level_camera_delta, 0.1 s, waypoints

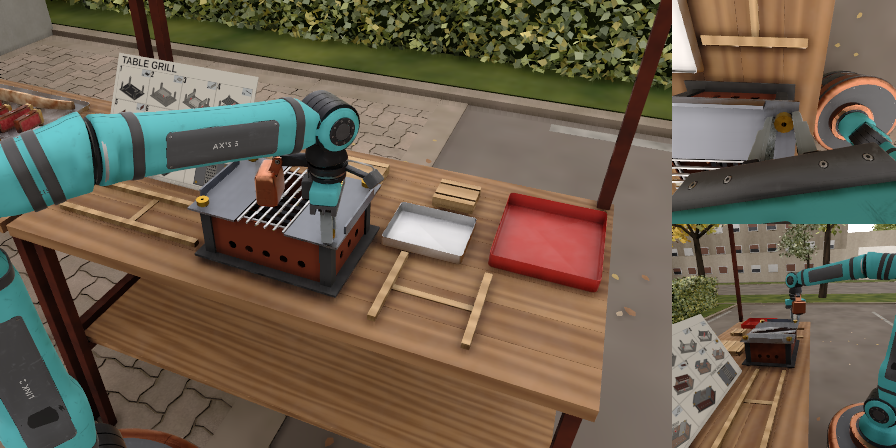R -15 644 868, 0 100 0, -15 0 -99, 24. Base. Camera 796, 0 59 81, 100 0 0

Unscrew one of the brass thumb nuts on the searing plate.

R499500499500449500476 B500500500
